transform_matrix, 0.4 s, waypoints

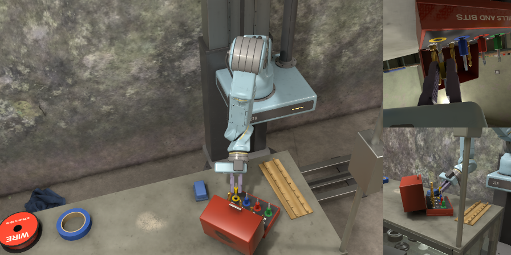R 484 -213 77, 75 -27 -60, 34 94 -1, 12. Camera 1367 -521 1250, -71 14 -69, 25 96 -7
matrix: -0.567 0.336 0.752 0.484 0.194 0.942 -0.274 -0.213 -0.801 -0.009 -0.599 0.077; gripper: 0.012

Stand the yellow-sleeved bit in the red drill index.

matrix: -0.567 0.337 0.751 0.484 0.196 0.941 -0.274 -0.214 -0.800 -0.008 -0.600 0.073; gripper: 0.000
